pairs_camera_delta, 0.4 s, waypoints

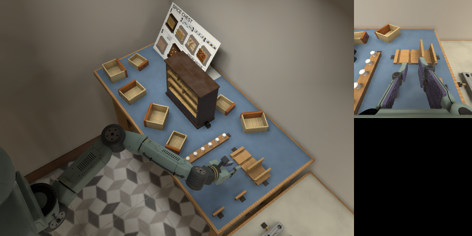R 238 209 1359, 67 -6 74, 58 66 -47, 25. Base. Camera 1339, 0 -58 -82

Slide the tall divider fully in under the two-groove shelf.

position x=+44 y=+26 z=+16 rotation rx=-0.2 ry=+0.2 rz=+0.0 | base forward=+0 left=+0 turn_left=+0.0
